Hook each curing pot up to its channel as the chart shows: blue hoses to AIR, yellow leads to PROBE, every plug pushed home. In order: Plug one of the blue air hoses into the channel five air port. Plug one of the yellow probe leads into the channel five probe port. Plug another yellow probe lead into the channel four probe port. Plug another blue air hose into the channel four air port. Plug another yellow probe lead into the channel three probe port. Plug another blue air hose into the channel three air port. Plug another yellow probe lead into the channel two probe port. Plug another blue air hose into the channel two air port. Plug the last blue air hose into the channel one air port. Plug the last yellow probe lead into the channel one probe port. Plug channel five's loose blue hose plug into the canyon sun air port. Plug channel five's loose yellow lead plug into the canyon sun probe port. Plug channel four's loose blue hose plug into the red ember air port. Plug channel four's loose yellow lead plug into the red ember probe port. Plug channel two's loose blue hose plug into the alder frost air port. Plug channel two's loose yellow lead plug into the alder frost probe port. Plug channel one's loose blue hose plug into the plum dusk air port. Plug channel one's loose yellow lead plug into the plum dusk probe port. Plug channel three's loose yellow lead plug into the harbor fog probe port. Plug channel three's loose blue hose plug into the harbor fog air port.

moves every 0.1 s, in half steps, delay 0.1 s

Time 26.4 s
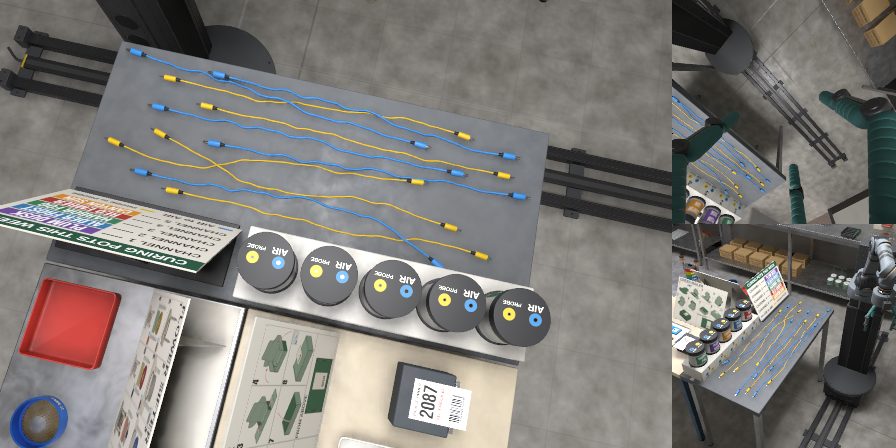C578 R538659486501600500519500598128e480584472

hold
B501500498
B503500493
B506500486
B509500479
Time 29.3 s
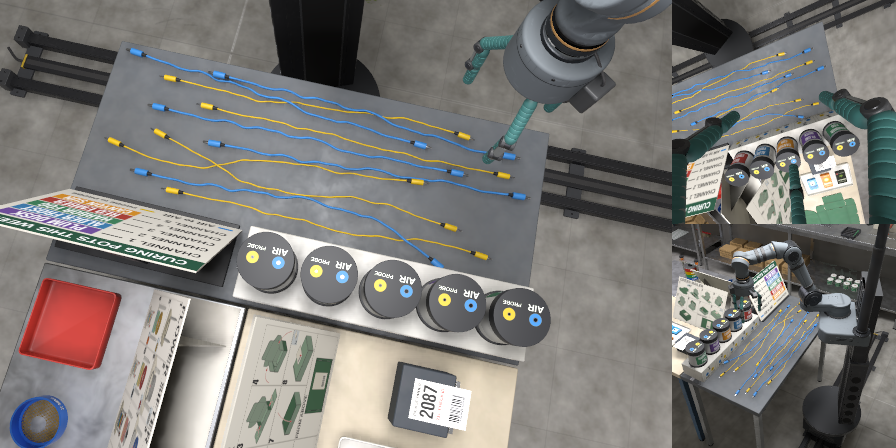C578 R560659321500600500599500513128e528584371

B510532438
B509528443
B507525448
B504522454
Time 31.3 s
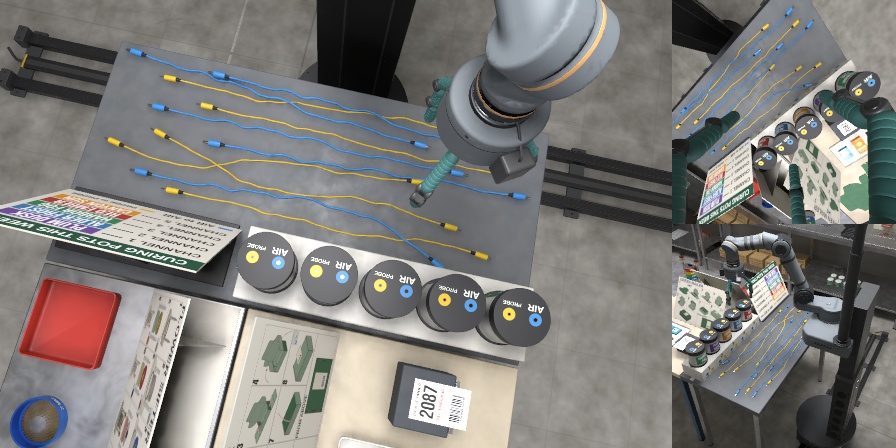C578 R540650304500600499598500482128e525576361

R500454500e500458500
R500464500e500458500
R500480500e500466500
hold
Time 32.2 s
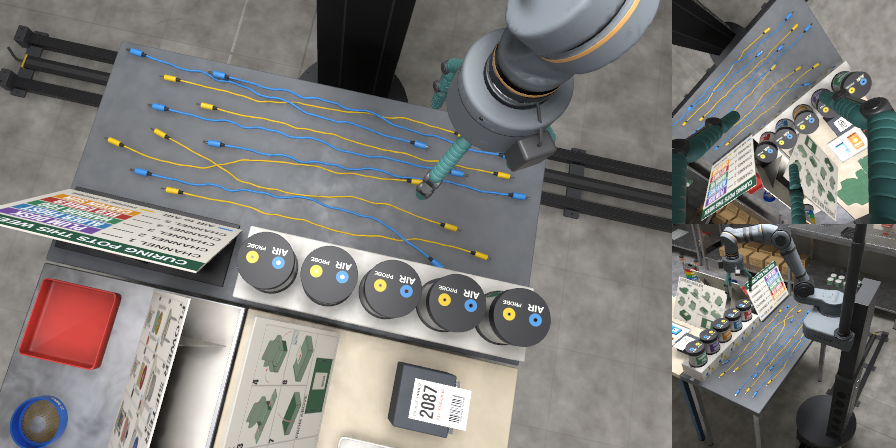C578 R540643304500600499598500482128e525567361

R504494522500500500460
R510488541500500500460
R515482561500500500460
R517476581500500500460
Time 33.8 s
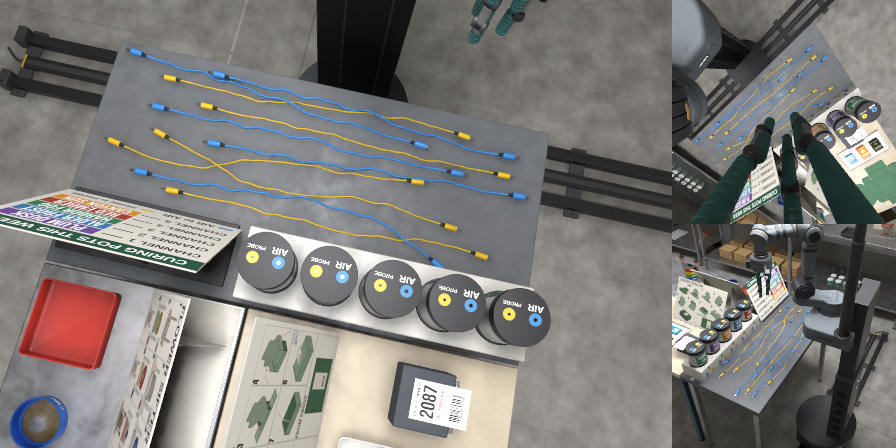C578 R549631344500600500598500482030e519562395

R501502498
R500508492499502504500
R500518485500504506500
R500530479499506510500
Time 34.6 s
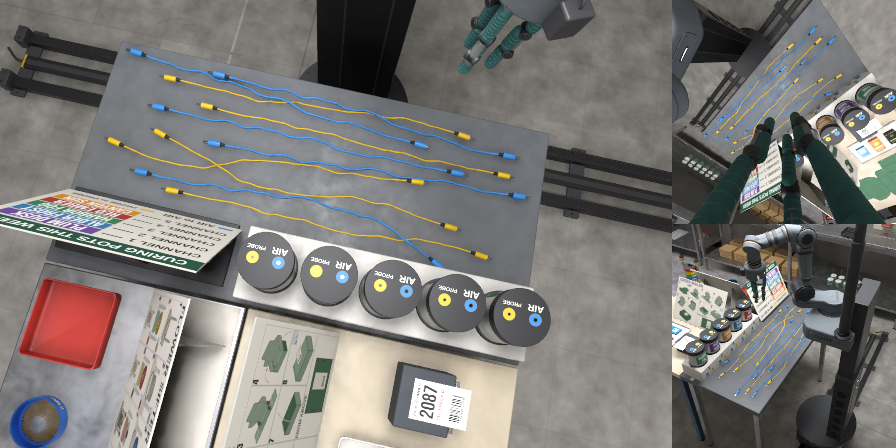C578 R548644336486599500596514474030e531561387

R500576473495508522500e566506462
R500584479495508522500e570510463
R504592489495506522500e577516461
R506598494494502519500e578520463
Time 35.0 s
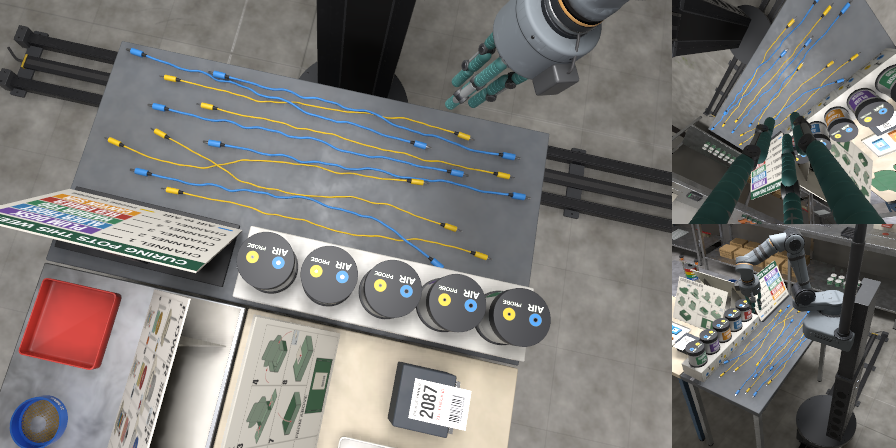C578 R548662332470595500590529468030e546564377

R512600493490500512500e575524467
R521596487487498502500e563524473
R531588480483496493500e551524478
R543580476480496483500e539522483
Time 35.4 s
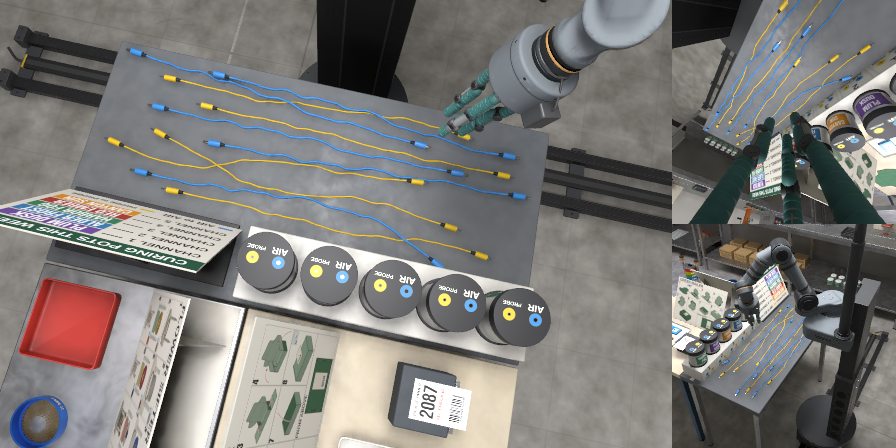C578 R553683329466594493589530466030e560570369

R555576477480496477500e530522484
R567574487484496470500e525524487
R577570501488498465500
R581566515493500460500
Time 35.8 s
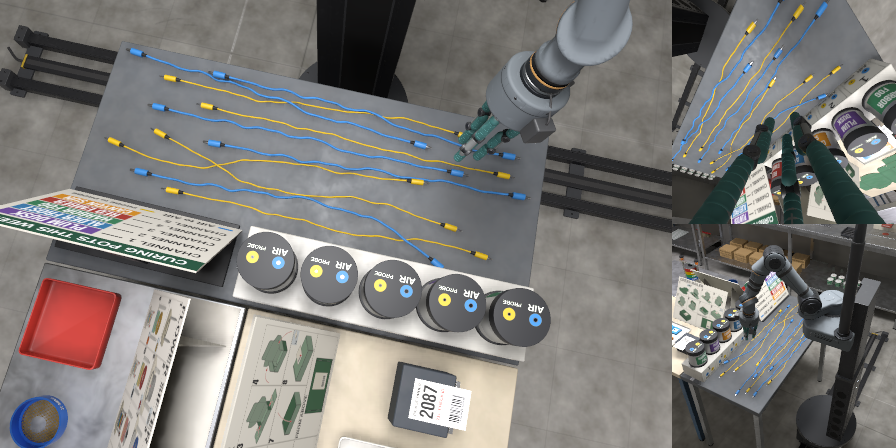C578 R566700326485597482594508466030e567576365

R574560525498500458500
R557554520501500456500
R529544509503500455500e452534452
R495534496505500456500e420536442
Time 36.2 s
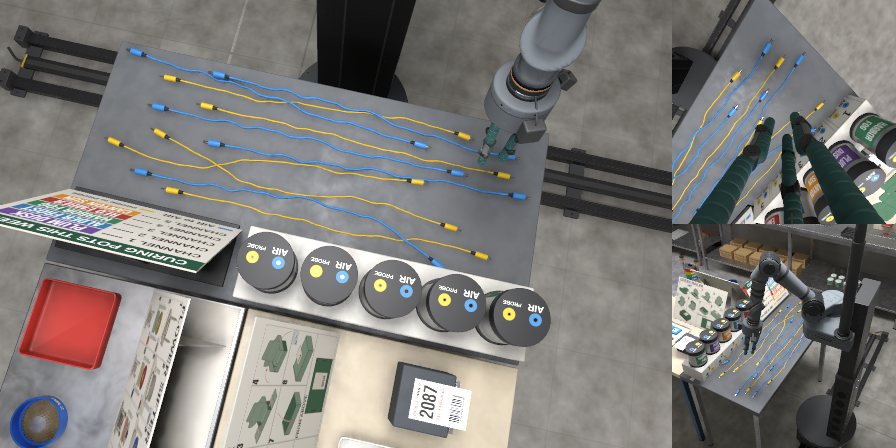C578 R578712330514597483592481465030e564583358

R471522493505498456500e392540442
R467510498501496454500e380540448
R474500509500492454500
R485488516495488455500
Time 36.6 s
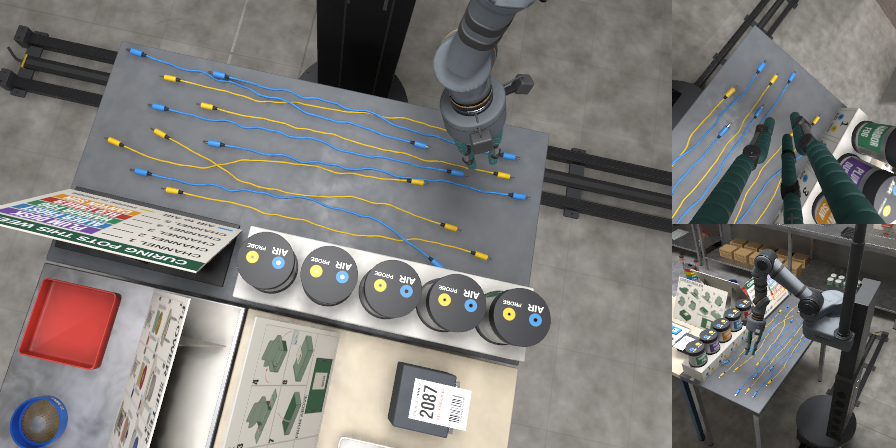C578 R572715330545588485582453468030e541591348

R492478520491486455500
R495470522488488457500
R497466522487490460500
R498464520488492465500
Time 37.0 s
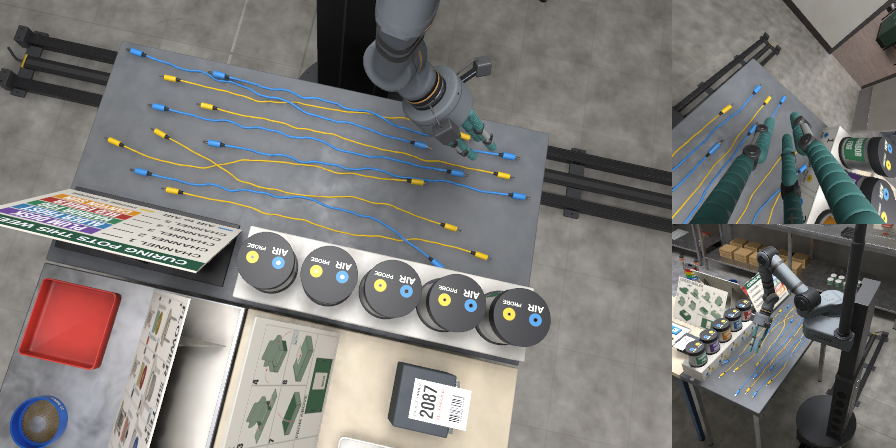C578 R571709335570569484566428479030e518599343

R498464520489494469500
R497468518489494474500
R498474514491496481500
R500482508494498486500
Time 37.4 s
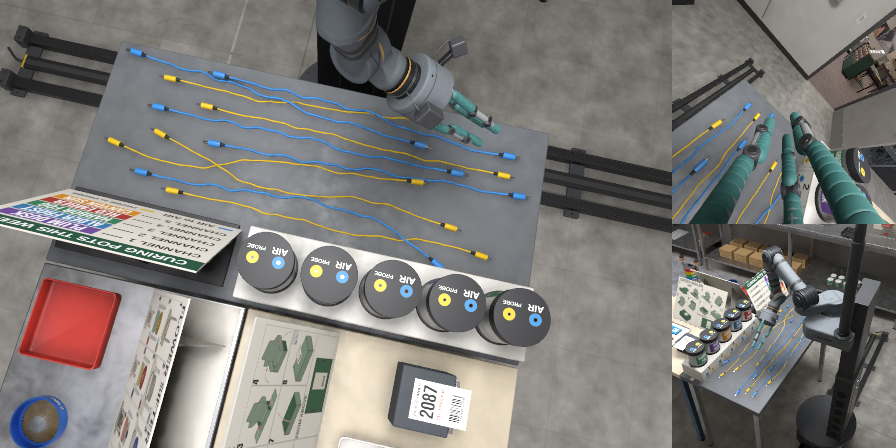C578 R571702339583553482552415488030e503605343

R501490504
R499496502
Re536492553
Re539494552
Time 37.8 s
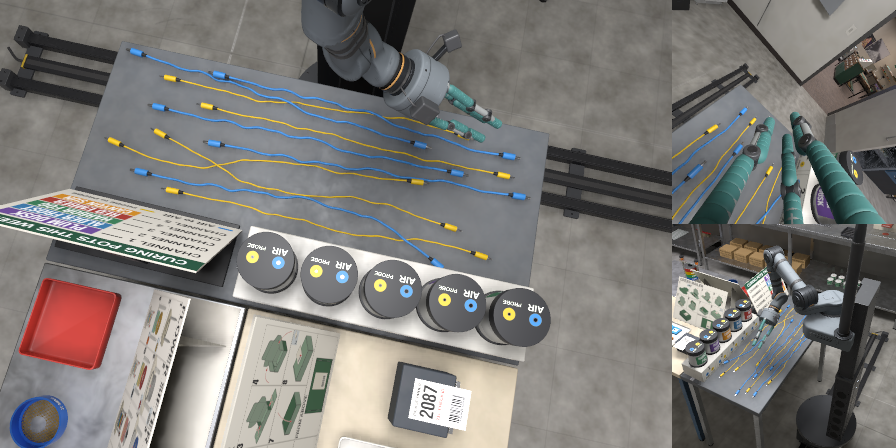C578 R571701339584550482549414489030e501606343

Re538494553
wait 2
R499510491500504500500
R495520482500510500500
R490536465500518500500
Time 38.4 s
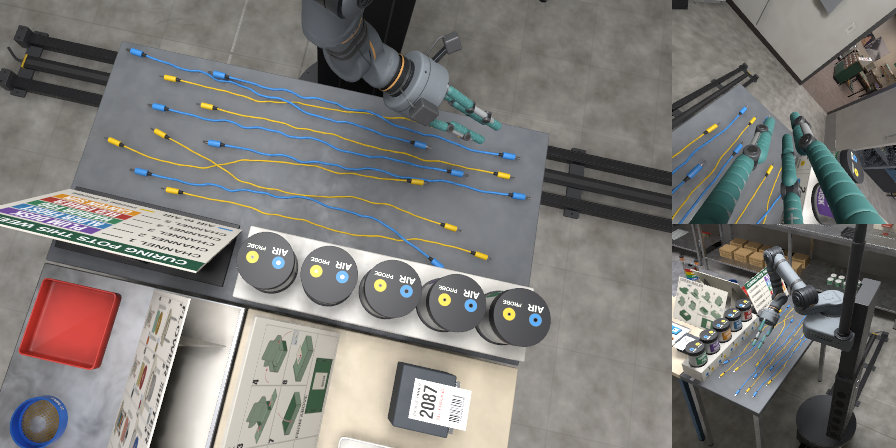C578 R570703337584550479549414487030e501608343

R488550450500526500500
R483564438500532500500
R481572431500536500500
R478572428499538502500
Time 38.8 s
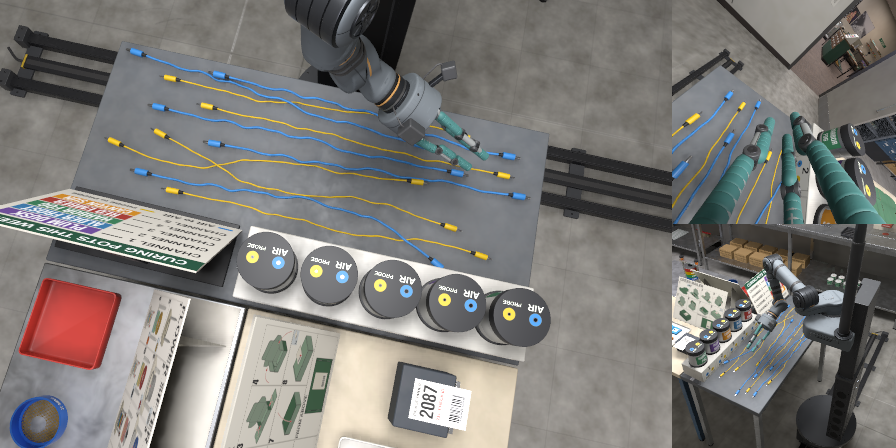C578 R567716325578550462544413477030e500622341

R477570426499540502500e524568503
R473566425499542502500
R471562424499540502500
R467558423499540502500
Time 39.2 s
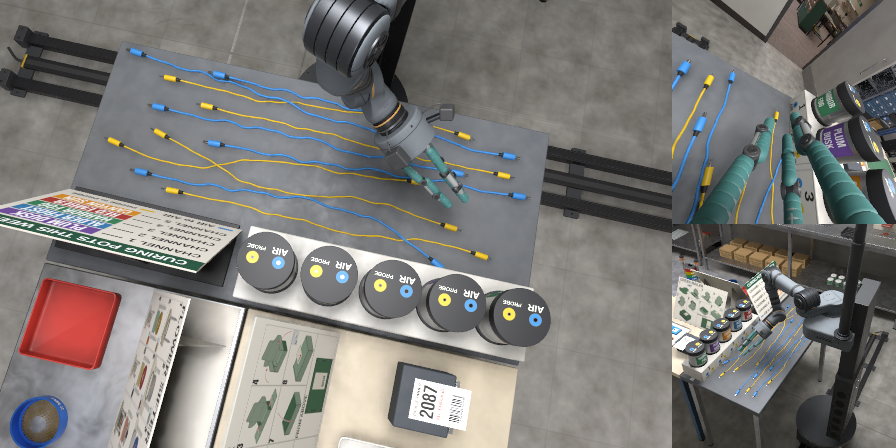C578 R562730309564550442536413466030e506636340

R467556423499540502500
R476558434499534502500
R485558447499526502500
R495556463499516502500
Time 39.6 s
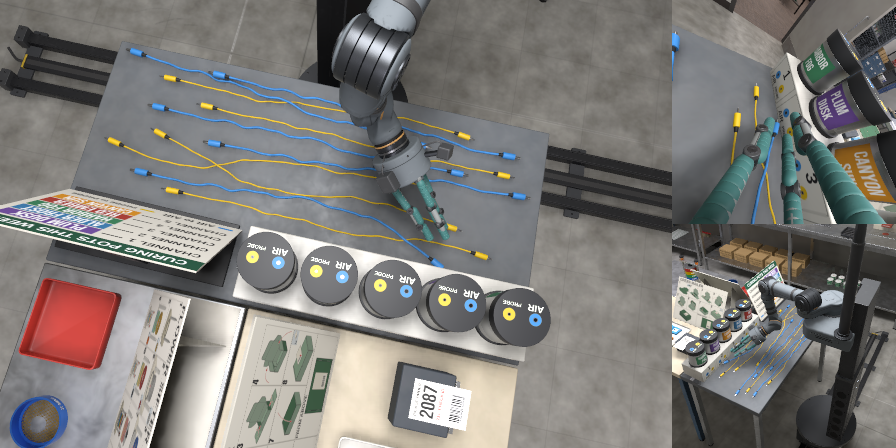C578 R557742295549550428527413459030e516648338

R501550477499510502500
R504538489
R504524495
R502510499
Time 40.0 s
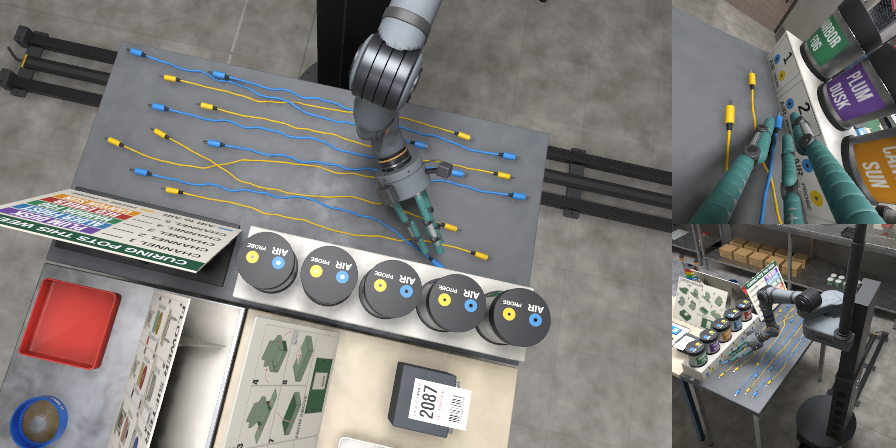C578 R557750292546549426526413458030e520656339

hold
R500500500
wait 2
R501504496
R500506492
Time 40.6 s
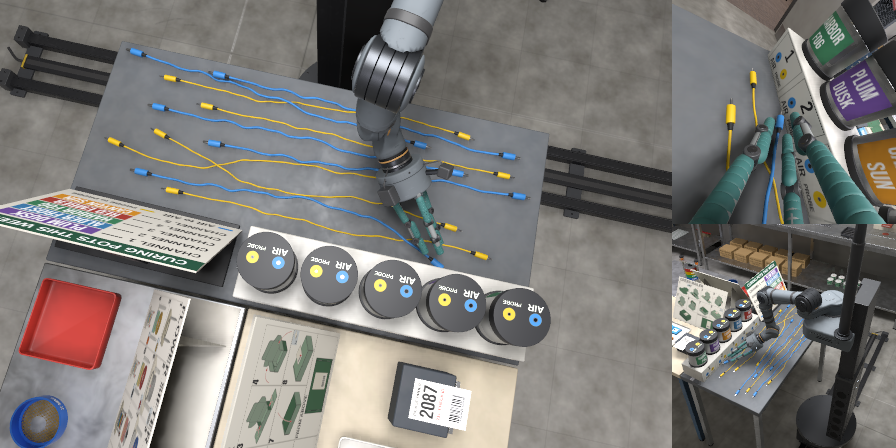C578 R557751292546550426526413458030e521656339

R501506490
R501506490500502500500
R500508492
R502508492
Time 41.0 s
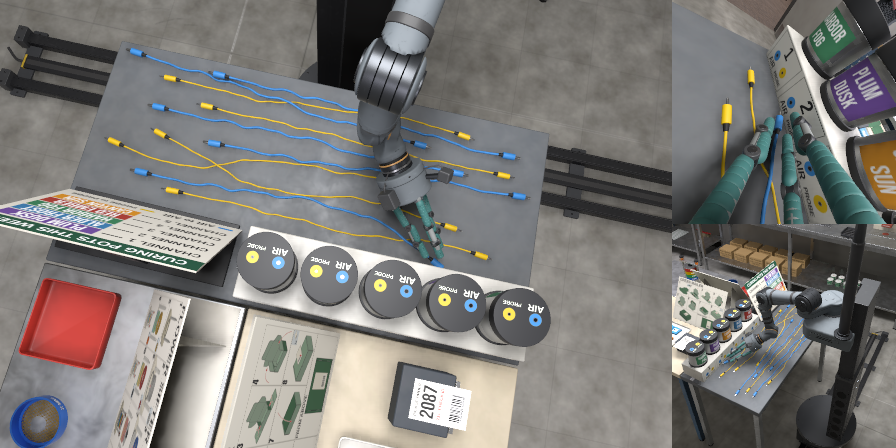C578 R558752289545550426526413458030e522657338

R501506490502502501500
R501506490
R502506492
R502506492500502500500
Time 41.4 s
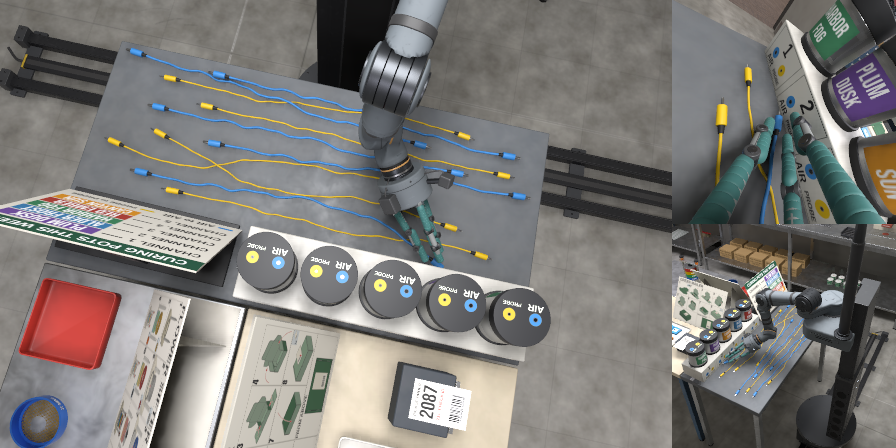C578 R558754287545550426526414457030e524658338

R502508492
R504510493
R502508492
R504508495
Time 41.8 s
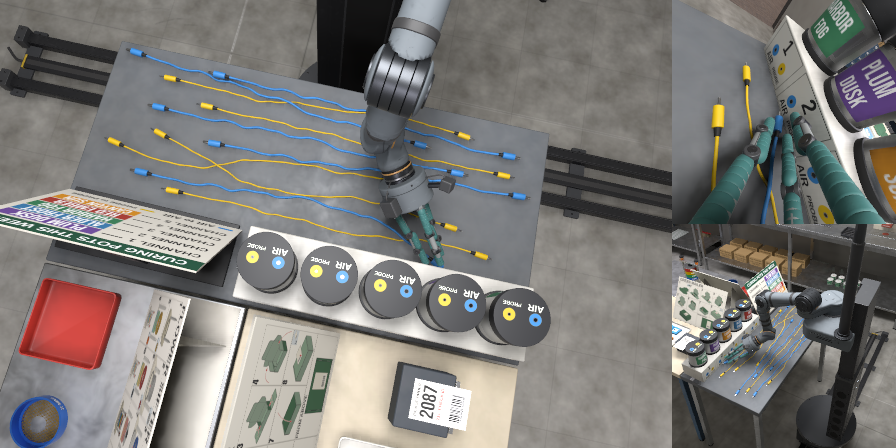C578 R559756286544550426525413457030e525660338

R504508495
R504508495
R504510495
R504510495
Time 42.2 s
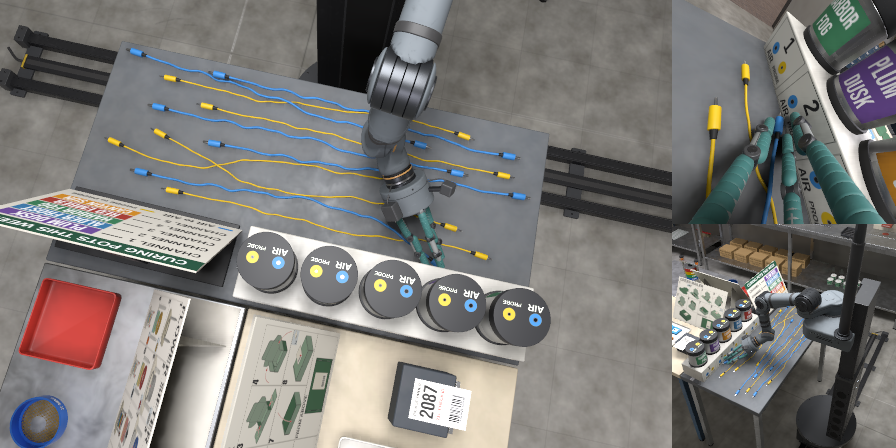C578 R559757285544550426525413457029e526662338

R500500500
hold
hold
hold
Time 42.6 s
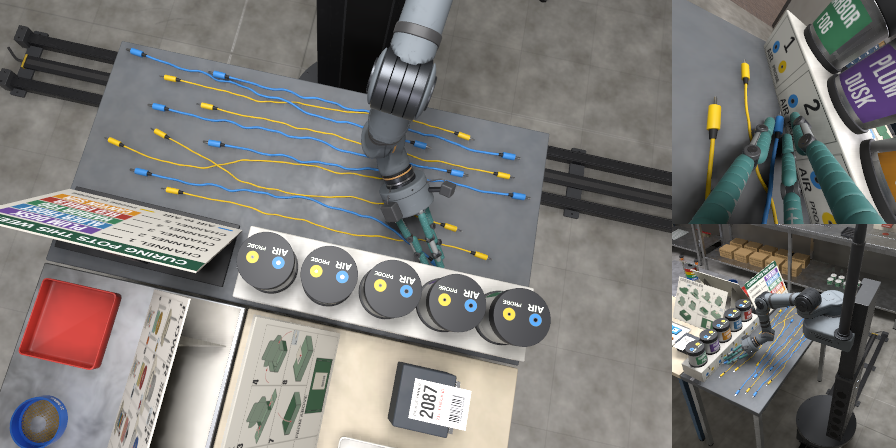C578 R559757285544550426525414457030e526661338

hold
hold
R502504501
R502506501500500500471
R502508501
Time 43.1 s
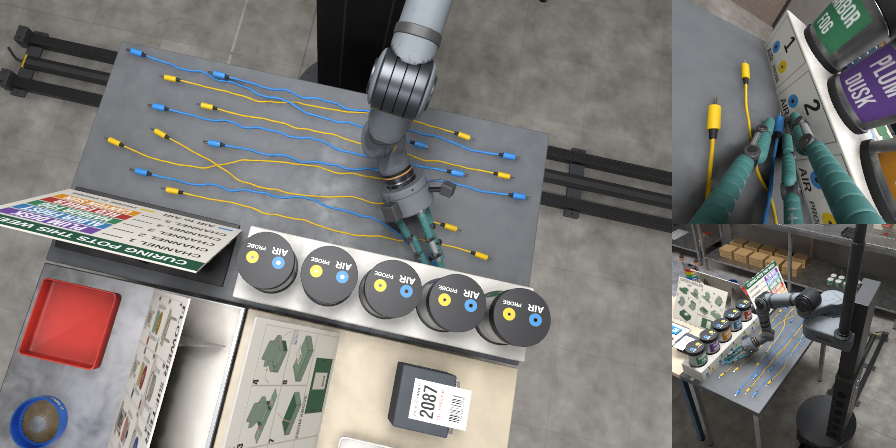C578 R559757285544550425525413457029e527662338

R502510501
hold
hold
hold
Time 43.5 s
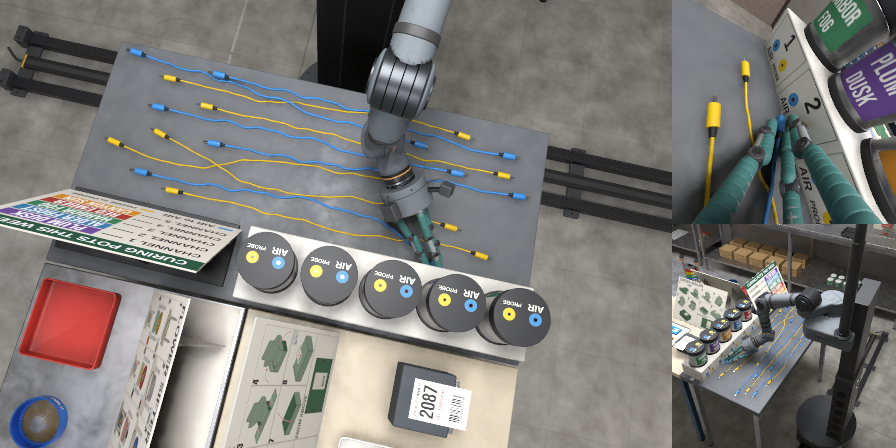C578 R559758284544550425525413457021e526662338

hold
hold
hold
hold
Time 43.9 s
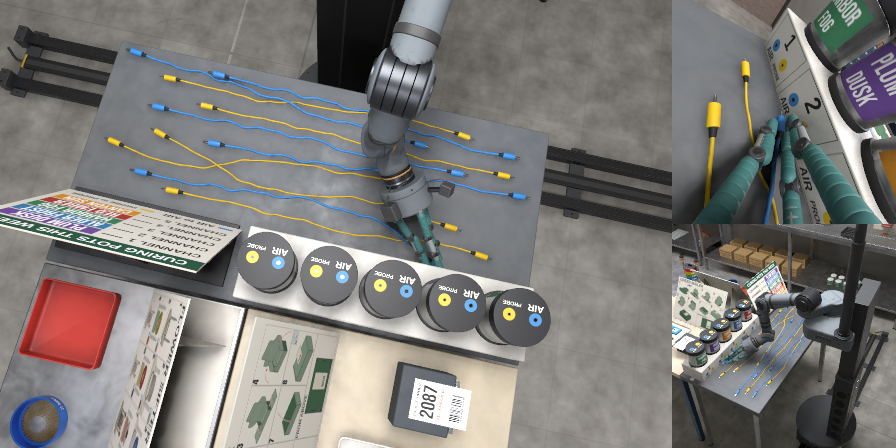C578 R559758284544550425525413457020e526662338

hold
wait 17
R504496501
R503482503502502499500
R498460499500508500500
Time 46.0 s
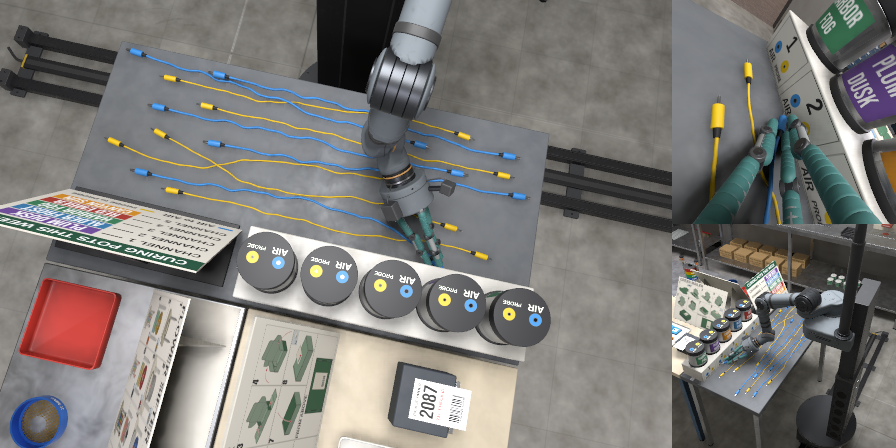C578 R560757286544551426525414456019e527660338

R494442500498516499500
R491432508498524499500
R491428516498530499500
R489430522500534500500
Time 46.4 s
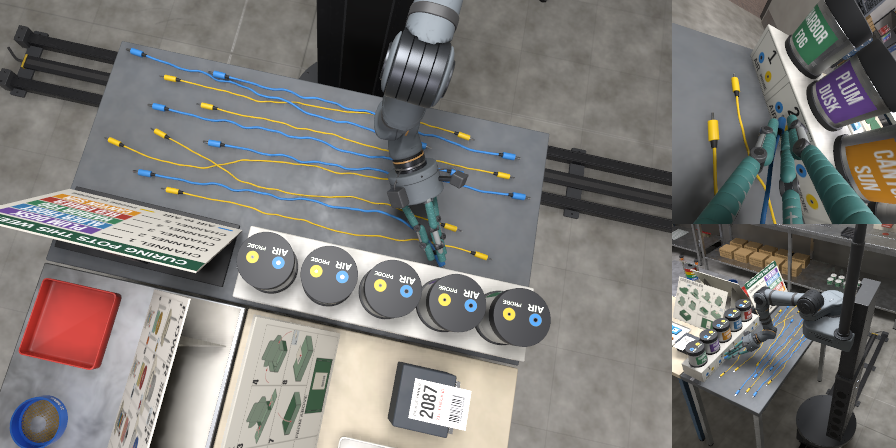C578 R558743288532551420518414452018e533647339

R486434525500538500500
R477442526498538501500
R469452526498538501500
R460460528498538501500
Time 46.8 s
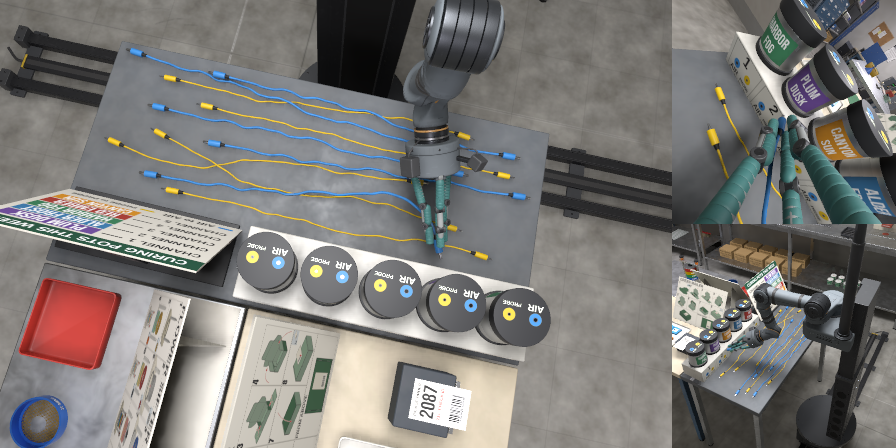C578 R554731294510551414504414449017e545636345

R454466528499540502500
R449468528499540502500
R449470530499540502500
R445474529499538502500
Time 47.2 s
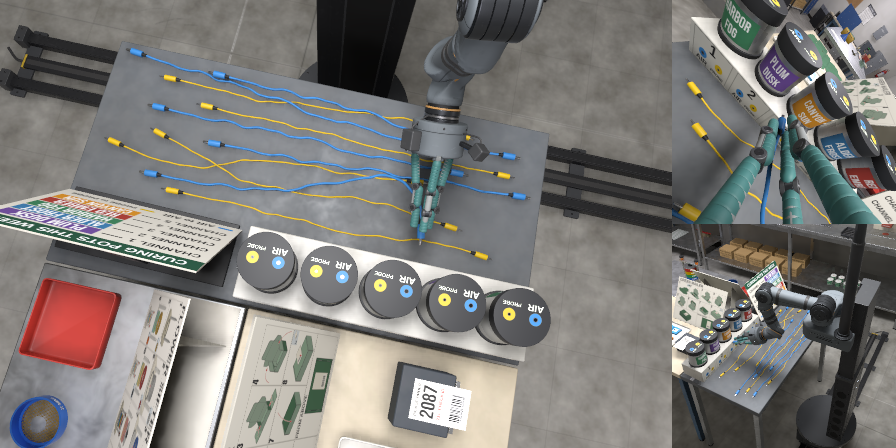C578 R544724300486551415491414450017e554629351

R437480527499536502500
R425494525499530502500
R415506524499524502500
R404516521500518500500
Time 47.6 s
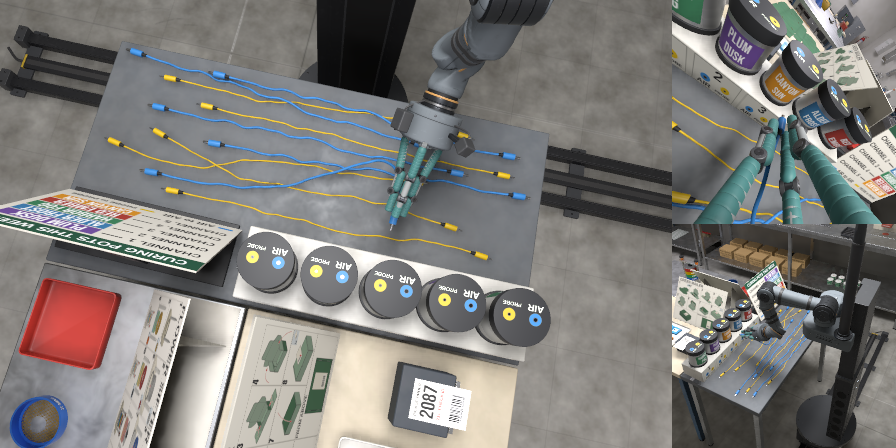C578 R529722306467550420481414453017e552627353

R398522519500516500500
R395524520500514500500
R397524521500514500500
R400526519500512500500
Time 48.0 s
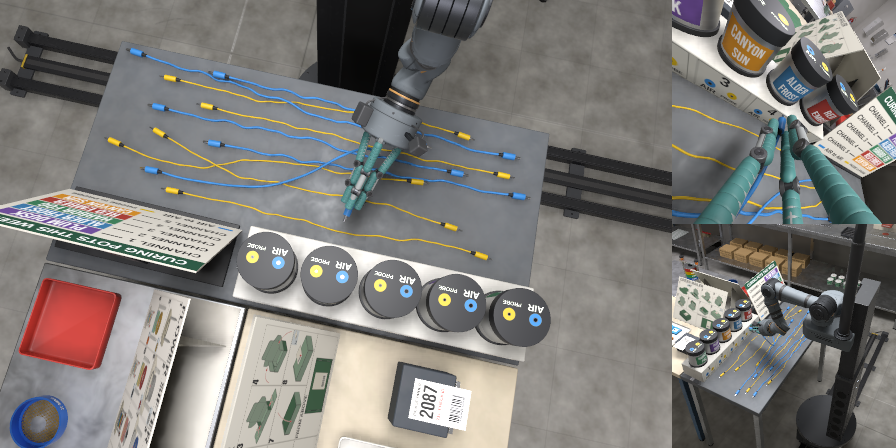C578 R506727310458550424476414456017e533633353

R405528517500512500500
R422536509500510500500
R441544503500508500500
R464554495
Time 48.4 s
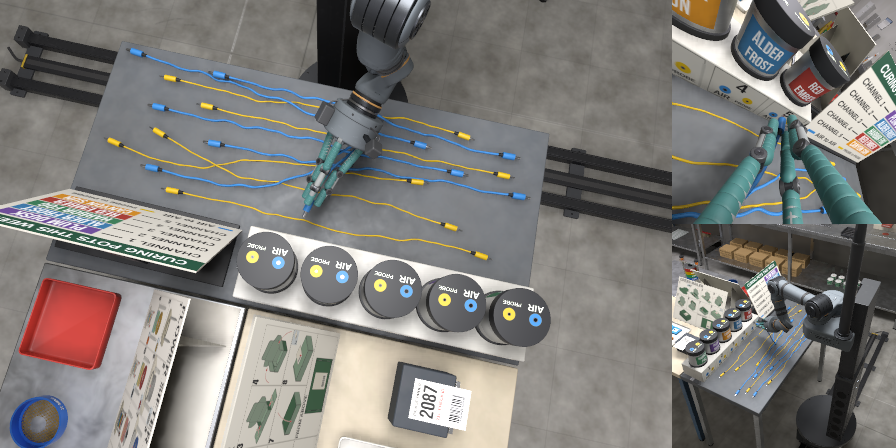C578 R489735312453550427473413458017e517641354

R483562488
R494560486
R498554485502500499500
R502538488
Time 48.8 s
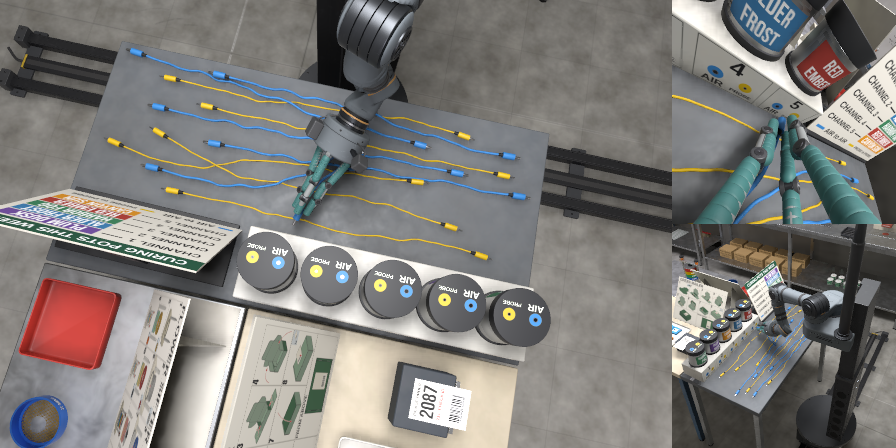C578 R486748309452550428473413458017e516653354

R500524494
R501510498
hold
hold
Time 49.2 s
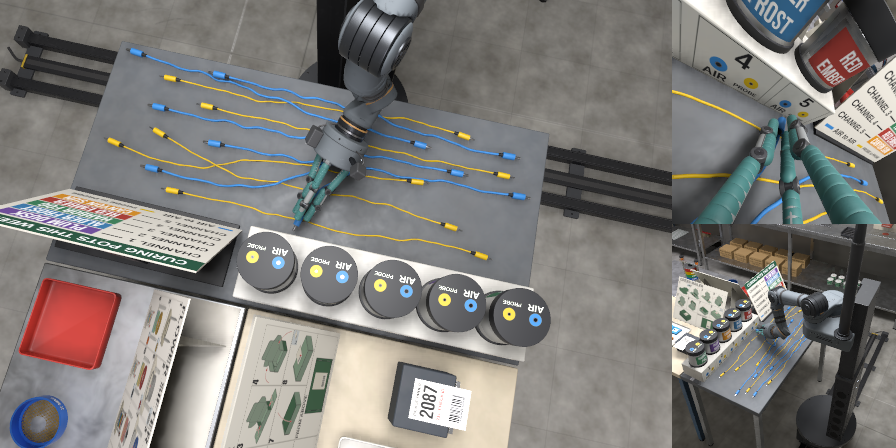C578 R486751309452551428472414458017e516655353

hold
hold
hold
hold
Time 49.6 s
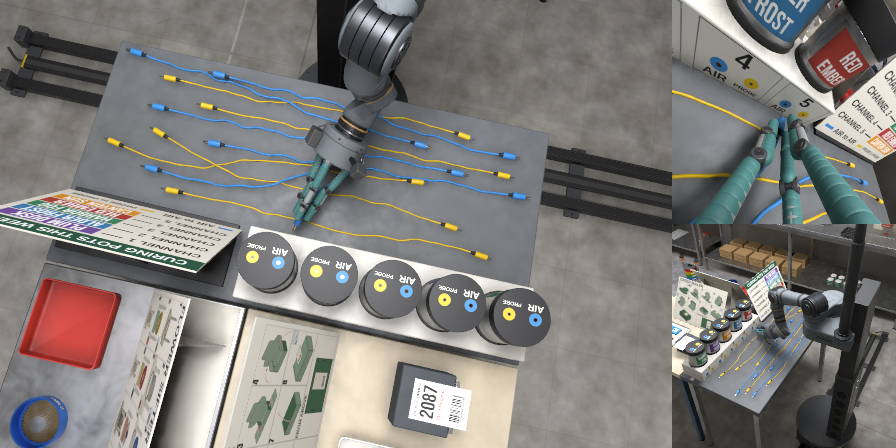C578 R486751309452551428472414458017e516655353

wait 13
R492500491498490499500
R486500483498480501500
R488500484498482501500
R495500490498492499500
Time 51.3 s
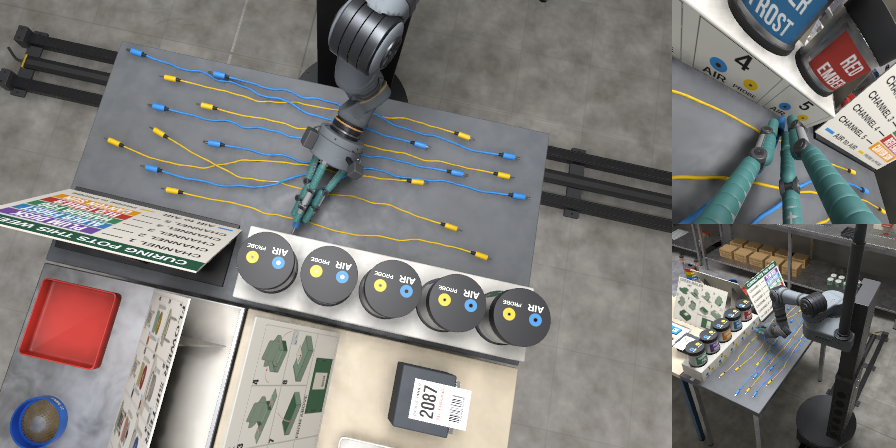C578 R484751306458550424477413456017e509656355

R500500494
R500500494
R499500491
R497500491
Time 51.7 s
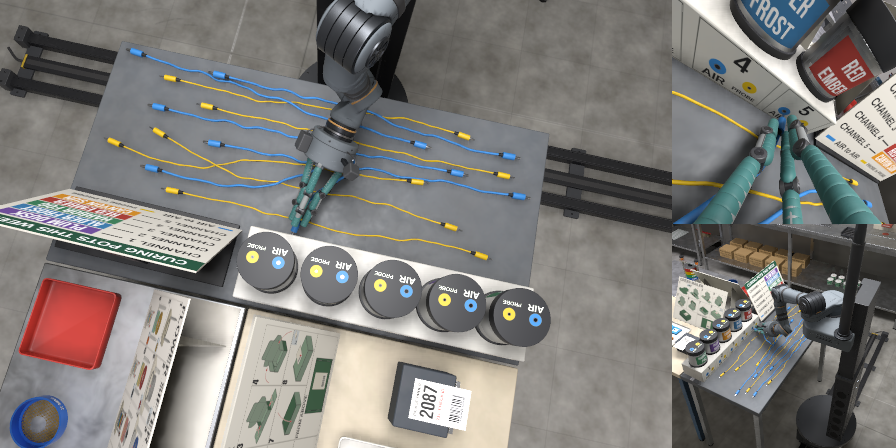C578 R484751305459549423477413456017e508656354

R497498491
R496498486
R496498484
R495498484
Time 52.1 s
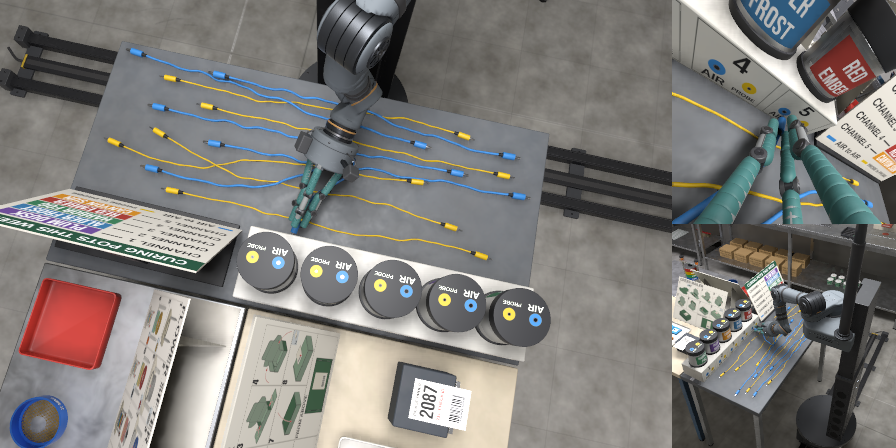C578 R484751305460550424476414456018e509656354

hold
hold
hold
hold
hold
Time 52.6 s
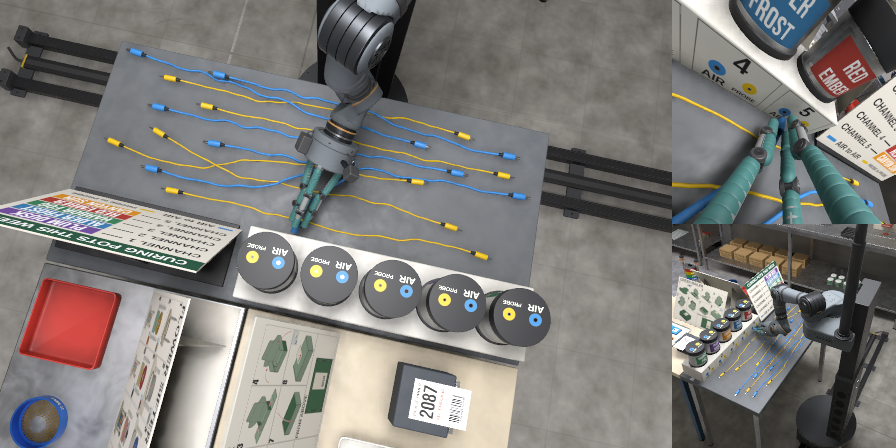C578 R484751305460551424476414455018e509655353

R498498493
R499498502
R501498504
R502496507
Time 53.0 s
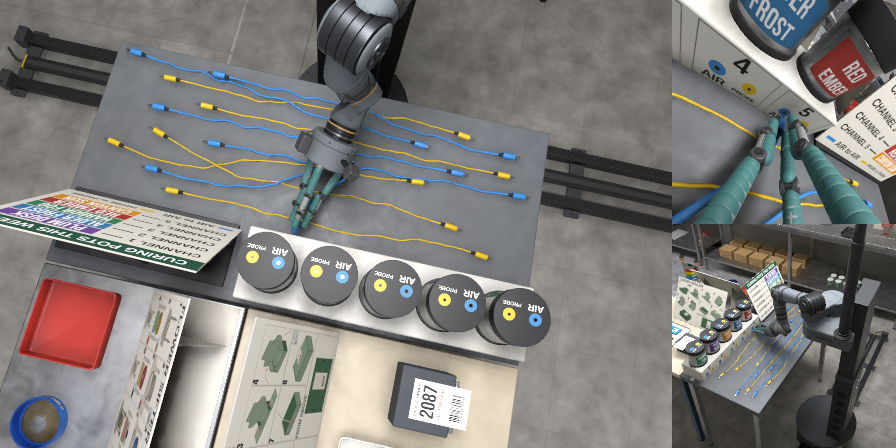C578 R484751305460549423477413456018e508656354

R501496504
R499498498
R498500493
R498500493
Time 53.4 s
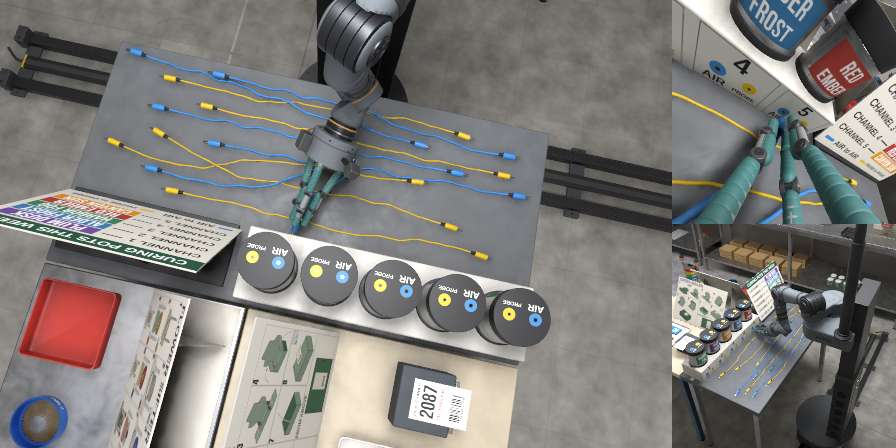C578 R484750305460549423477413456018e509656354

R498500493
R499498491
R497498489
R498498487
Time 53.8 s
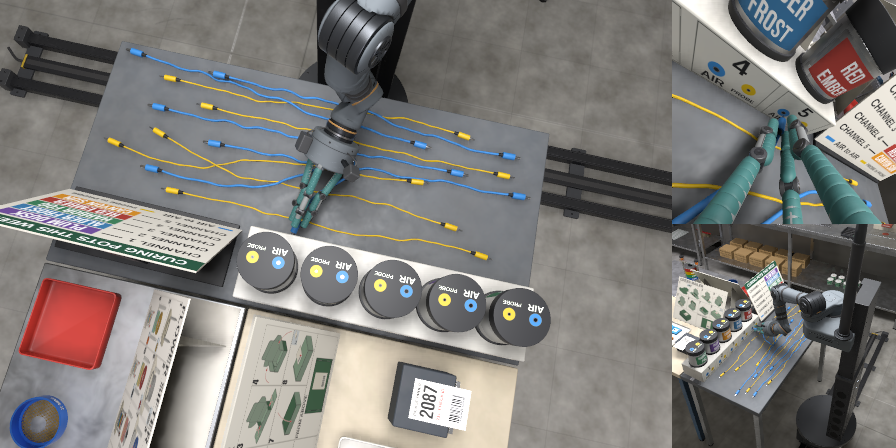C578 R484750305459550424476414456018e509655354

hold
hold
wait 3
R499498496
R500498506
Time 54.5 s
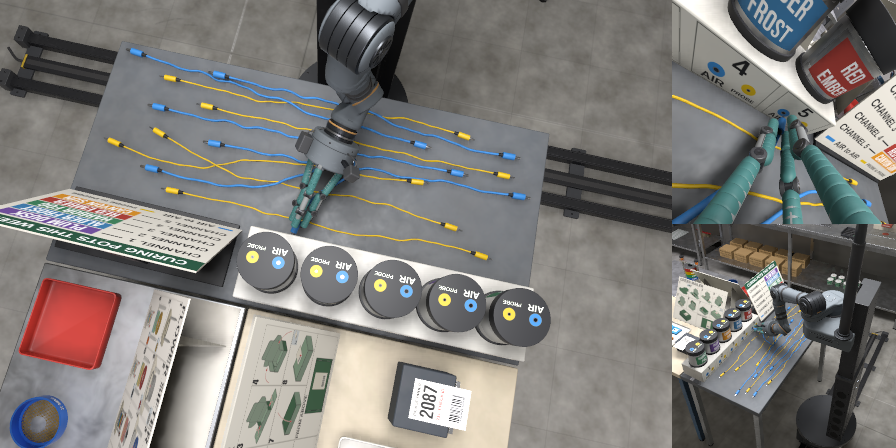C578 R484750304459550424476413456018e509655354

R504500516
R506502521
R504500514
hold
